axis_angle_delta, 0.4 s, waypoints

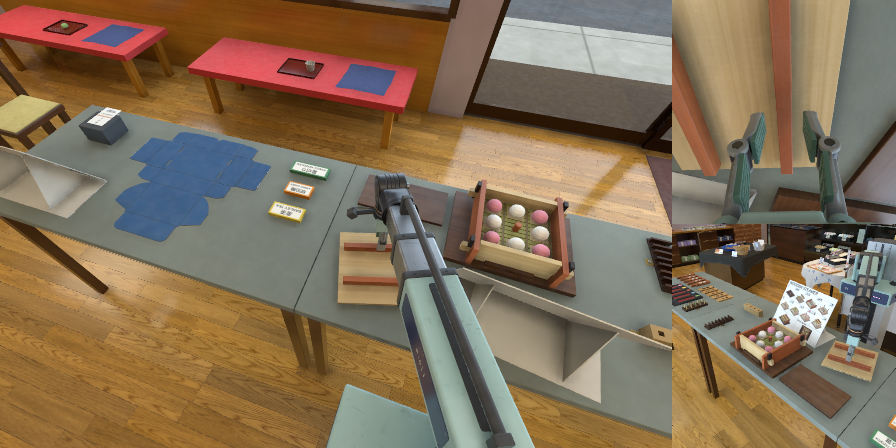R 601 253 72, 0 0 -100, 95 30 0, 38. Base. Camera 25 195 886, 57 20 -79, 33 -94 0

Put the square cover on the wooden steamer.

position: 0.1 0.2 -4.1; rotation: 0.85 0.50 -0.15 0.2
